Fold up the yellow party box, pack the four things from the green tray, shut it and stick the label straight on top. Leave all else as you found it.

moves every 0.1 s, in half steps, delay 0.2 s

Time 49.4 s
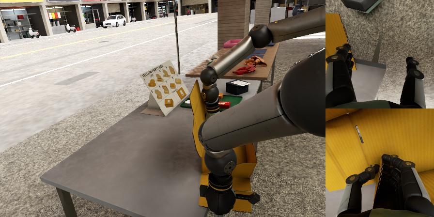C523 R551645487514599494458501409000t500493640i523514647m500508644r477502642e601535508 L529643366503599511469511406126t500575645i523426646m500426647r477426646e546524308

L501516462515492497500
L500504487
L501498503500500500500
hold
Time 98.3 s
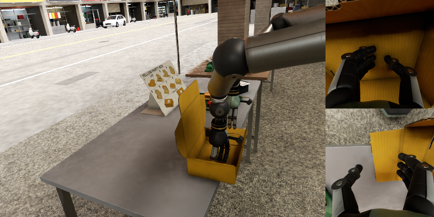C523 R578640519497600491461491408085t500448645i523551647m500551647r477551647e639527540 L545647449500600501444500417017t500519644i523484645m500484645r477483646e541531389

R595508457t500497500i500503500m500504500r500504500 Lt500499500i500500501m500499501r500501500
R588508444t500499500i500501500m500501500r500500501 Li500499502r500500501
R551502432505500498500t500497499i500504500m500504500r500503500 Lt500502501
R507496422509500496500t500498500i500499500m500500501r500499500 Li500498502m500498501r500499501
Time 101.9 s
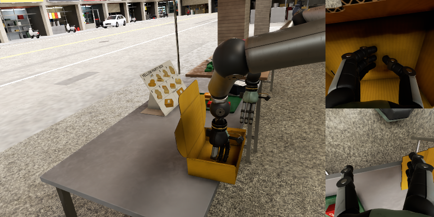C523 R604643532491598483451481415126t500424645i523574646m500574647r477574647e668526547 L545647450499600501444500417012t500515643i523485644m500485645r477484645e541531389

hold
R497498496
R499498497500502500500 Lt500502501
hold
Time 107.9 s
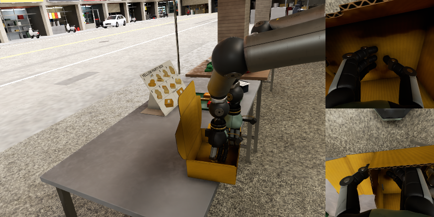C523 R567644478503600505461505408030t500475645i523523646m500522646r477522646e608532518 L544647449498600501445499416013t500517643i523487644m500487645r477486645e541530390

R504498509472500510500t500504500i500495500m500495500r500495500
R504500509471500512500t500504500i500495500m500495500r500495500
R503500508473500513500t500504500i500495500m500495500r500495500
R503498506474500511500t500504500i500495500m500495500r500496500e550504530
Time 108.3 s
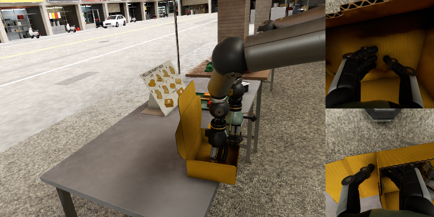C523 R568643480495599487461486409020t500479644i523519647m500517646r477516647e620533528 L544647449498600500445499416013t500517643i523487644m500487645r477486645e541530390

R503496504474500511500t500504500i500495500m500495500r500495500
R503496504474500511500t500504500i500495500m500495500r500495500
R501496503479500510500t500504500i500495500m500495500r500495500
R501496503488500505500t500504501i500494500m500495500r500495500
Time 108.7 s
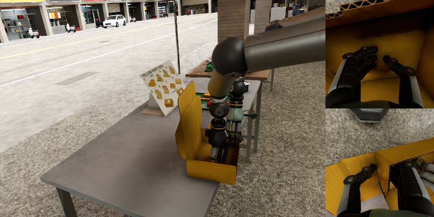C523 R568643481487594467464465414010t500483644i523513647m500511647r477511647e631534535 L544647449498600500445499416013t500517643i523487644m500487645r477486645e541530390

Rt500504501i500494500m500495500r500496500
R499500497t500504500i500499499
Rt500510495i500493496m500494497r500495497
Rt500521487i500487493m500488493r500490494
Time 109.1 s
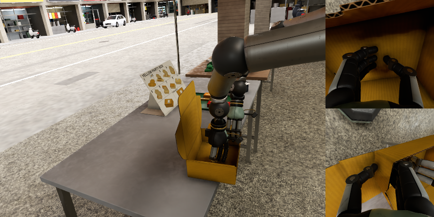C523 R568642481483589458465454418002t500487645i523510648m500507647r477506647e637536538 L544647449498600500445499416013t500517643i523487644m500487645r477486645e541530390

Rt500525485i500484493m500485492r500487493
Rt500522487i500485493m500487493r500490495
Rt500523486i500484492m500485492r500488494
Rt500526483i500482491m500483491r500486493 L507514490r500497501
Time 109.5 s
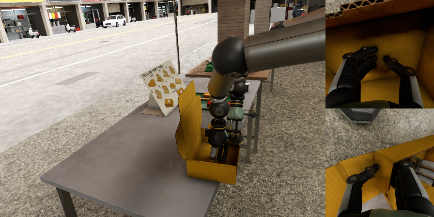C523 R568643481483589458465455418000t500490644i523508647m500506646r477503645e637536538 L544647449498600500445499416013t500517643i523487644m500487645r477486645e541530390

L506500489498498499500i500495502m500496501
L504490488t500504501i500493502m500494501r500494501
Rt500526484 L501488489500494500500t500505501i500493502m500493501r500494501
Rt500521489i500486494m500486493r500489495 L498490490502492501500t500504501i500496501m500496501r500496501
Rt500518491i500488495m500487494r500490496 L498494487502492501500t500506501i500495501m500494501r500495501
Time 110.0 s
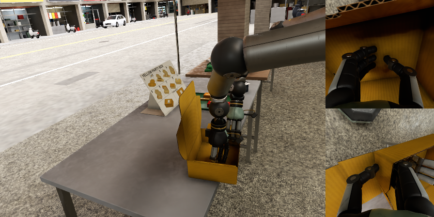C523 R568643481483589458465455418000t500491643i523507646m500505646r477504645e637536538 L544647448499600499446499416017t500518644i523483646m500484646r477483646e541530390

R502498496r500490495 L497498489500490500500t500503500i500498500m500497500r500498500
L494498490500490500500t500506500i500495500m500495500r500495500
L494500490500490500500t500501500i500499500m500499500r500499500
L497500489500490500500t500504500i500496500m500496500r500496500
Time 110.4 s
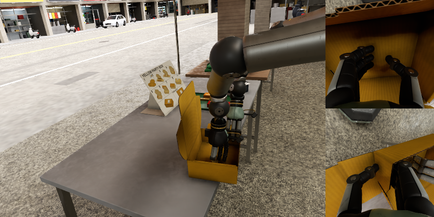C523 R568643481483589458465455418000t500490644i523507646m500505646r477504646e637536538 L544645446499600500451499413028t500524645i523478647m500478647r477478647e540529387

L497500489500492500500t500502500i500498500m500498500r500498500
L497498489502492501500t500505500i500495500m500495500r500495500
L497498489502490501500t500502500i500498500m500499500r500498500
L497500489500490500500t500504500i500496500m500496500r500496500
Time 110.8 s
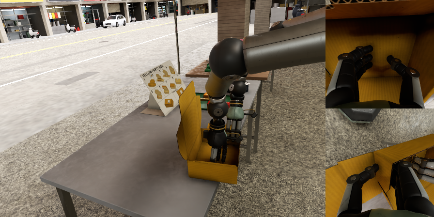C523 R568643481483589458465455418000t500490644i523507646m500505646r477504646e637536538 L542646445499600499458499409035t500527645i523475647m500475647r477475647e539530385

L496502491500492500500t500502500i500498500m500499500r500499500
L497508492500492500500t500505500i500495500m500495500r500495500
R504498497 L499510493t500507500i500493500m500493500r500493500
R508498497500504500500 L502508496500500500500t500508500i500492500m500492500r500492500
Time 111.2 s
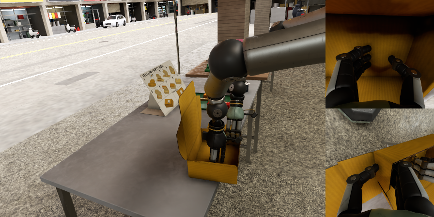C523 R568643481483589458465455418000t500490644i523507646m500505646r477504646e637536538 L541646443498600500464499407041t500530645i523471647m500471647r477471647e538530383

R513498496500506500500 L505506498500504500500i500491500
R514498494500506500500 L508504502499506502500i500491501m500494500r500495500
R513498496500506500500 L507504504499508502500i500491501
R514498494500506500500 L507504504499508502500i500492501m500495501r500496500
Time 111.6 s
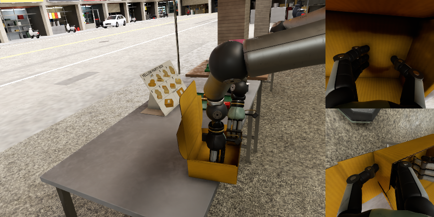C523 R569643481482589459463455418000t500490644i523507646m500505646r477504646e638536538 L541647442499600500465500406053t500537645i523468646m500466646r477466647e538531383

R516498495500508500500 L507504504500506500500i500491501
R516498495499508502500t500519490i500490496m500487493r500489495 L509504505500506500500i500491501
R516498495499506502500 L509504505499508502500i500492501r500500499
R514498494500506500500 L510504503499508502500i500493501r500501500
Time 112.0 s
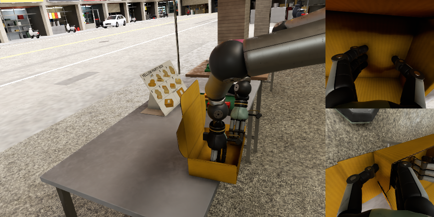C523 R572643480480589460459455420000t500490644i523506646m500505646r477504646e641536539 L542647443499600500460500408057t500538645i523464646m500463646r477462647e539531384

R512498495500506500500 L508508502499506502500m500496500
R506498497 L504516500r500501500
L503522499
Rt500521488i500489495m500485492r500487493 L502522496i500494502
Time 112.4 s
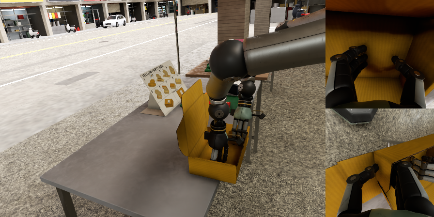C523 R575643479478589461456455422000t500490644i523507646m500505646r477504646e644537540 L543647444499600500456500410057t500538645i523462646m500463647r477462647e539531385

R502498496498500499500t500524486i500487494m500484491r500486493
Rt500527483i500485493m500482490r500484491 Li500493503m500494502
Lr500500501
Rt500518490i500490496m500488494r500489495 Li500492503m500493502
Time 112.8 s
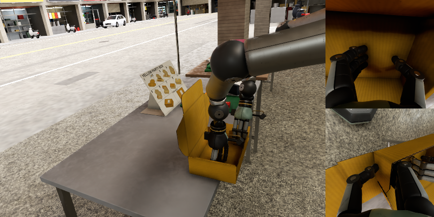C523 R575643479478589461455455423000t500490644i523506646m500505646r477504646e645537540 L543647445500600501455501411056t500538645i523463645m500465646r477463646e539531384

R499496497t500504498i500498499m500497499r500498499 Li500492503
R496496498t500499500i500501500m500501500r500501500 Lm500492502
R494496499
R491494500503500499500
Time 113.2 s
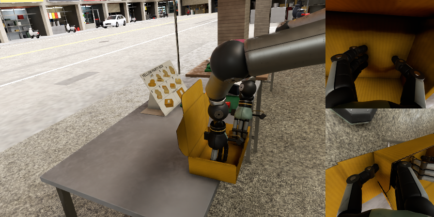C523 R575643479478589461455455423000t500489644i523507646m500505646r477504646e645537540 L543647445500600502455502411056t500538645i523464646m500465646r477463647e539531384

R489488499505496498500t500501500 Li500492503m500491501
R489484499509494496500t500499500i500503500m500502500r500501500
R489484499510492494500t500495500i500508500m500507500r500507499 Li500491503
R489484499510492494500t500498499i500504500m500505500r500505499
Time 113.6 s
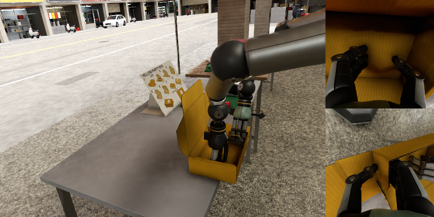C523 R574641479479590462456456421002t500487644i523507646m500507646r477507647e643536540 L543647445500600502455502411056t500539645i523463646m500465646r477463647e539531384

R491480500512494495500t500494500i500506500m500507500r500508500e466476491 Lm500492501
R494478499512496495500t500497500i500503500m500504500r500504500 Lm500493501
R496472498512496495500t500494501i500506500m500506500r500506501
R499468497513498493500i500504500
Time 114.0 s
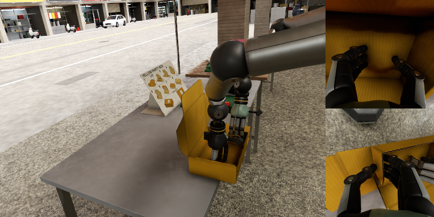C523 R572638479484594468459465416010t500484644i523513646m500512646r477512646e636532538 L543647445501600502455502411059t500539645i523464646m500462647r477463647e539531384

R499464497513500493500t500493500i500506500m500507500r500507500 Li500490503m500494501
R498464495510500494500t500496500i500503500m500504500r500504500
R497464496512500495500t500494500i500506500m500506500r500506500
R499464497513500493500t500496500i500503500m500503500r500503500 L504522497m500495501
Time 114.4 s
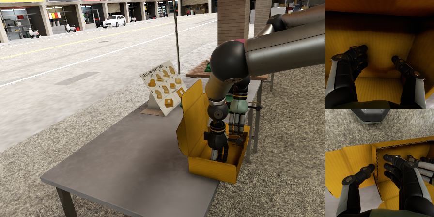C523 R572631479489597477459474413022t500478645i523518646m500518646r477518646e631528537 L543647445501600502455502411059t500539645i523463646m500462647r477463647e539531384

R500464496513500493500t500494500i500506500m500506500r500506500
R501470503509500496500t500496500i500503500m500503500r500503500 Lm500496501
R511486517504502497500t500494500i500506500m500506500r500506500
R523498534500504500500t500496500i500503500m500503500r500503500 Li500489502
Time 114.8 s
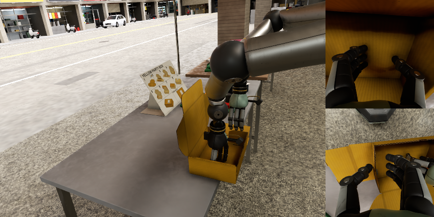C523 R572624479493599485458484411032t500473645i523523646m500523646r477523646e626522534 L543647445501600502455502411059t500539645i523464647m500462647r477463647e539531384

R527506539497504501500t500494500i500506500m500506500r500506500 Lm500497500
R528506542497504501500t500497500i500503500m500503500r500503500
R527506539497504501500t500494500i500506500m500506500r500506500e542496519
R527506539t500496500i500503500m500503500r500503500e544492520
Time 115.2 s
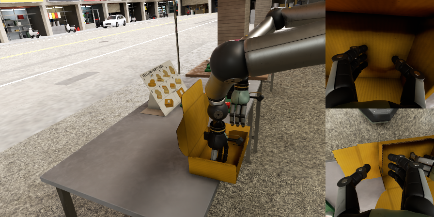C523 R575622484493599486456485412043t500468645i523528646m500528647r477528646e631521538 L543647445501600502455502411059t500539645i523464647m500462647r477463647e539531384

R525506538497502501500t500494500i500506500m500506500r500506500 Li500488502m500497500
R527506539497504501500t500497500i500503500m500503500r500503500
R525504538496504503500t500494500i500506500m500505500r500506500 Lm500498500r500499499
R527508539497504501500t500496500i500503500m500503500r500503500 Li500487502m500499501
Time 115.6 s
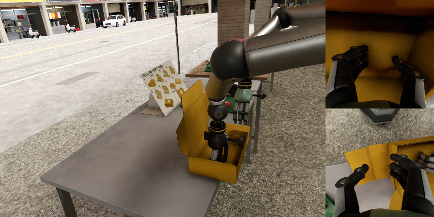C523 R581624493492599485454483413052t500463645i523533646m500533646r477533646e641521542 L543647445501600502455502411060t500539645i523464646m500461647r477463647e539531384

R527508539497504501500t500494500i500506500m500506500r500506500
R526508536499504502500t500497500i500503500m500503500r500503500 Lm500500501
R527508534499504502500t500494500i500505500m500505500r500505500 Lr500500501
R526508536t500497500i500503500m500503500r500502500
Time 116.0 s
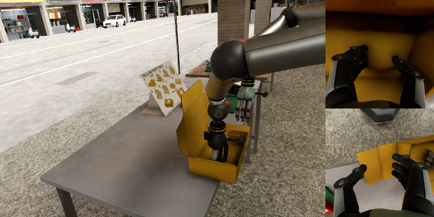C523 R587625501491598482451480415062t500458645i523538646m500538647r477538646e651521545 L543647445501600502455502411060t500539645i523464646m500461647r477463646e539531384

R526510536497504501500t500494500i500505500m500505500r500505500 Li500486503m500501501
R526512536t500497500i500503500m500503500r500503500 Lr500501500
R527512534497504501500t500494500i500505500m500505500r500506500e532498503 Li500485502
R527510534t500497500i500503500m500503500r500503500e532492503 Lm500501501
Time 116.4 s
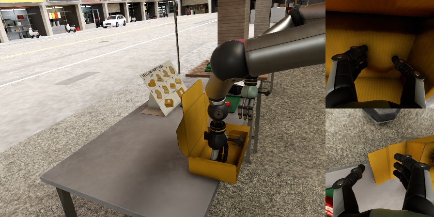C523 R593627509489598481449478417070t500454645i523542646m500542647r477542646e661521547 L543647445501600502455502411060t500539645i523464646m500461647r477462647e539531384

R525510535499504502500t500494500i500505500m500505500r500505500
R525512533t500497500i500502500m500502500r500502500 Li500484502m500502500
R527512534500504500500t500495500i500505500m500505500r500505500
R527512534t500498500i500502500m500502500r500502500 Li500483502
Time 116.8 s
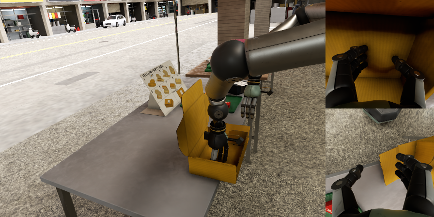C523 R599630517488597480447477418079t500450645i523546646m500546647r477546647e668521547 L543647445501600502455502411059t500539645i523464646m500462647r477463647e539531384

R526512532497502501500t500495500i500505500m500505500r500505500
R526514532497504501500t500498500i500501500m500501500r500501500 Lm500503500
R525516531t500495500i500504500m500504500r500504500
R520518526500502500500t500499500i500501500m500501500r500501500 Li500482502
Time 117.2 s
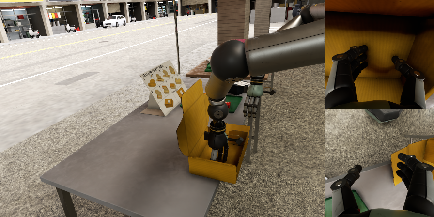C523 R604633524487597479446475420086t500446645i523550647m500550647r477550647e675521547 L543647445501600502455502411059t500539645i523464646m500462647r477463647e539531384

R517522524t500495500i500505500m500505500r500505500
R515526519t500499500i500502500m500502500r500502500 Lm500504500
R512528515t500495500i500505500m500505500r500505500 Li500481501
R511528514t500498500i500501500m500501500r500501500
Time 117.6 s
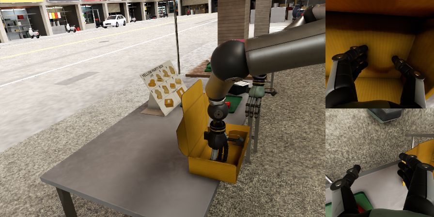C523 R609637530486597479444475421092t500443645i523553647m500553647r477553647e679522547 L543647445501600502455502411059t500539645i523464646m500462647r477463647e539531384

R509530514t500495500i500504500m500504500r500504500
R508526511t500493500i500507500m500507500r500507500 Li500480501m500505500
R504514505t500490500i500510500m500510500r500510500
Rt500490500i500511500m500512500r500511500
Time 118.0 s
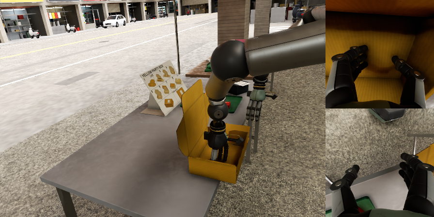C523 R612643534486597479444475421099t500440645i523556647m500556647r477556647e678524547 L543647445501600502455502411059t500539645i523464646m500462647r477463647e539531384

Rt500491500i500512500m500510500r500510500 Lm500506500
Rt500493500m500508500r500509500 Li500479501
Rr500505500
Rm500502500
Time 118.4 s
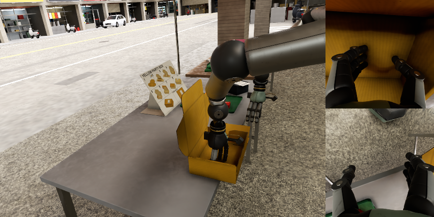C523 R612645535486597479444475421123t500429645i523569647m500569647r477569647e678525547 L543647445500600502455502411059t500539645i523464646m500462646r477463647e539531384

R496500498 Li500478501m500507500
R495500497
hold
hold
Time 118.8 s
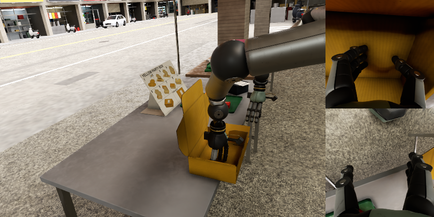C523 R612645535486597479444475421126t500424645i523574647m500574647r477574647e677525547 L543647445500600502455502411059t500539645i523464646m500462646r477463647e539531384

Li500477501m500508500
hold
R498512495
R494536490 Li500476501m500508500
R488548480e465520498
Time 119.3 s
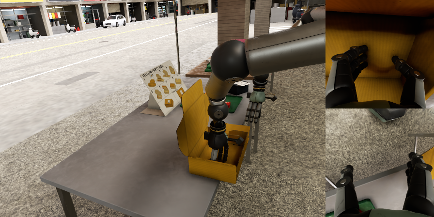C523 R612646535486597479444475421126t500424645i523574647m500574647r477574647e677525547 L543647445500600502455502411059t500539645i523464646m500462647r477463647e539531384

R483548468e459522497
R481522463e472514497 Lm500508500
R484482467e493494501 Li500476501
R483452473499500502500t500501500
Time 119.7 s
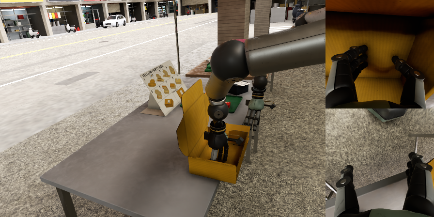C523 R609655530486597479444475421126t500424645i523574647m500574647r477574647e670529546 L543647445501600502455502411059t500539645i523464646m500462647r477463647e539531384

R481442476496498503500t500506502i500497501m500497501r500497501 Li500476501
R476442476496496503500t500515505i500492503m500494502r500492503
R474446477496494503500t500527506i500486504m500487503r500486504 Li500476501
R472450476495494502500t500527505i500486503m500488503r500486503
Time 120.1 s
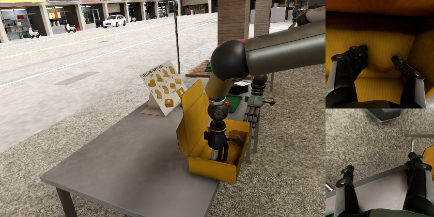C523 R605645524485596477445473421126t500427646i523573647m500571648r477573647e671527547 L543647445500600502455502411057t500539645i523463646m500464647r477463647e539531384

R469454473495494502500t500530503i500485503m500487503r500485503 Lm500506500
R471458469496492503500t500515500i500492501m500494501r500492501
R472462467496492503500t500517498i500491500m500493500r500491500 Li500476501
R472464467496492503500t500505497i500497499m500498498r500497499 Lm500505500
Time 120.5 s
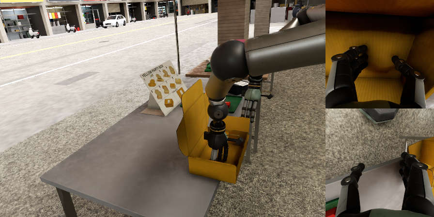C523 R599635519484595474450469419082t500456652i523557651m500555652r477556651e671524547 L543647445501600502455502411057t500539645i523463646m500464647r477463647e539531384

R473468466497490501500t500512495i500492498m500494498r500493498
R473470466497490501500t500505495m500496497r500495497e469488500
R472470463497490501500t500483496i500492496m500495496r500494496 Li500476501m500504500
R472472463500492500500t500487497i500496497m500497496r500496496
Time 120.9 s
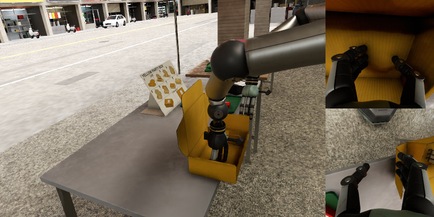C523 R594628512485594471456467416062t500467649i523548650m500547651r477547650e668522547 L543647445501600502455502411056t500539645i523463646m500465647r477463647e539531384

R472476463t500485498i500502497m500502496r500502497 Lm500503500
R469478464503500499500t500498499i500499499m500498497r500498498
R468478461504500497500t500497499i500502500m500502498r500502499
R469482459504500497500t500497499i500503500m500503500r500503499 Lm500502500
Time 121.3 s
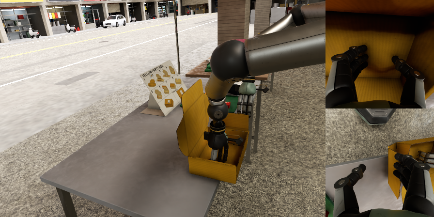C523 R588622505486594470460467415069t500455646i523543647m500542646r477542646e661520547 L543647445501600502455502411056t500539645i523463646m500465647r477463647e539531384

R469486459505500498500t500494500i500509500m500508502r500509500
R469488459506500497500t500498500i500505500m500503502r500504501
R468490458506500497500t500498500i500506499m500503501r500503501e437494483 Lm500502500
R468494458509500496500t500502500i500501500m500498501r500498501e432494478 Lm500501500
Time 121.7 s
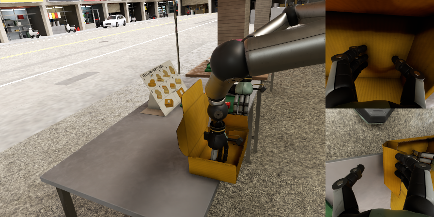C523 R581618496488596473459471413077t500452645i523546647m500546646r477546645e652519545 L543647445501600502455502411057t500539645i523462647m500464647r477463647e539531384

R471498460509500496500m500498500r500498501e440498478
R476502463509500496500t500504500i500497500m500496500r500495500e440496476
R482504466509500496500i500498500m500499500r500498500 Lm500501500
R485508468509500496500t500512499i500494500m500495500r500494500
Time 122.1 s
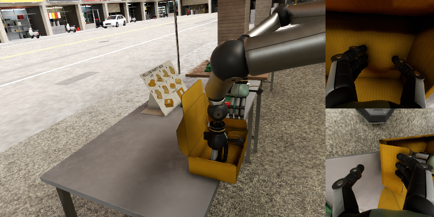C523 R575617488491597479459477412075t500453645i523547647m500545647r477546647e639518541 L543647445501600502455502411057t500539645i523462647m500464647r477463647e539531384

R486514470508500497500t500524496i500488499m500488499r500488499 Li500478501
R488518471508500497500t500526495i500486499m500486499r500486499
R490522472509500496500t500529492i500482498m500482498r500482498 Li500479501
R491522475510500494500t500490502i500502501m500503501r500503501 Lm500501500
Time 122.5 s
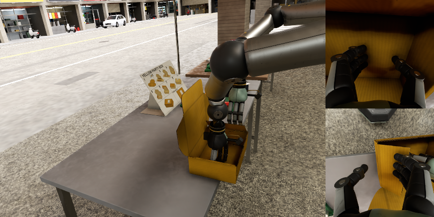C523 R571620481493599486458484411053t500467644i523538646m500537646r477537646e628518536 L543647444501600502455502411057t500539645i523461646m500464647r477463647e539531384

R492522480513500493500i500508502m500509502r500509502 Lm500501500
R492522485514500494500t500484505i500506502m500508502r500508502 Li500480501m500499500
R492524485514500494500t500490502i500506501m500508501r500508501
R496534487512500495500t500497500i500501500m500503500r500503500
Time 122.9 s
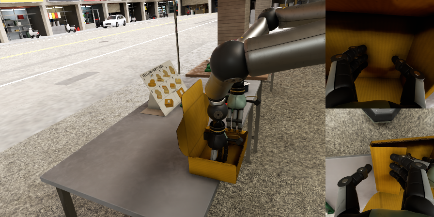C523 R569624477498600494458493410048t500468644i523535647m500534647r477534647e618521530 L543647444501600502455502411057t500539645i523461646m500464647r477463647e539531384

R499548493t500497500m500504500r500504500 Li500481502
R502550501t500502500i500499500m500499500r500499500
R502542501t500509499i500496499m500495499r500495499 Li500482502
R503532504
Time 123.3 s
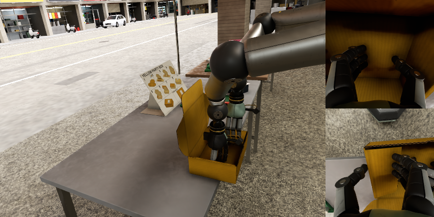C523 R568632475501600500457501410058t500462645i523536647m500537647r477538647e611525523 L543647444501600502455502411058t500539645i523461646m500463646r477463647e539531384

R503526504t500510498i500496499m500495499r500495499 Li500482502
R503524504t500508499i500497500 Li500482502
R501522503t500508499i500497500m500497500r500497500
R501520503t500509499i500497500m500497500r500497500e495506493 Li500483502
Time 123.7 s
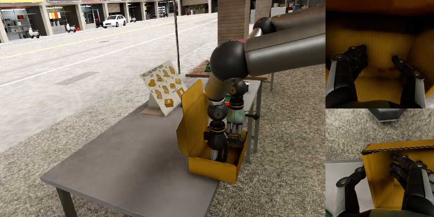C523 R569638476501600500457501409049t500466644i523533646m500533646r477533646e611529522 L543647444501600502455502411058t500539645i523461646m500463646r477463647e539531384

R501516503503500499500t500509498i500496500m500496500r500496500
R501512503505500498500t500510498i500495500m500495500r500496500
R502512501506500497500t500510498i500495500m500495500r500495500 Li500483502
R502512501506500497500t500511498i500495500m500495500r500495500
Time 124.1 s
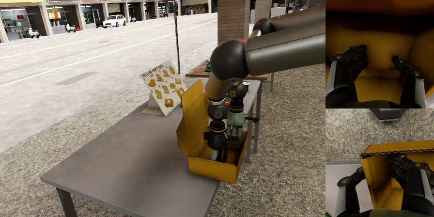C523 R569642477501600502457502410041t500470644i523530646m500530646r477529646e610530521 L543647445501600502455502411058t500539645i523462646m500463646r477463647e539531384

R502510501t500511498i500495500m500495500r500495500 Li500484502
R503506504496500503500t500512497i500495499m500495499r500495499
R503502506486500506500t500513497i500495499m500495499r500495499
R503500508477500510500t500513497i500494499m500494499r500494499
